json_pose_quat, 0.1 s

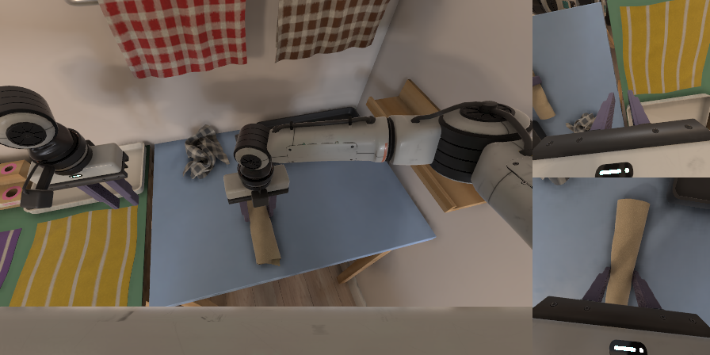R 407 21 16, 0 0 -100, 22 -98 0, 51. L 392 316 111, 8 2 -100, -22 97 0, 30. Base. Head 0 56. Camera 141 0 574, 56 0 -83, 0 -100 0
{"right": {"position": [0.407, 0.021, 0.016], "rotation": [0.001, -0.994, -0.111, 0.000], "gripper": 0.051}, "left": {"position": [0.392, 0.316, 0.111], "rotation": [0.042, -0.112, 0.993, 0.005], "gripper": 0.030}, "base": [0.000, 0.000, 0.000], "head": [0.000, 0.976]}

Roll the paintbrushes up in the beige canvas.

{"right": {"gripper": 0.048}}
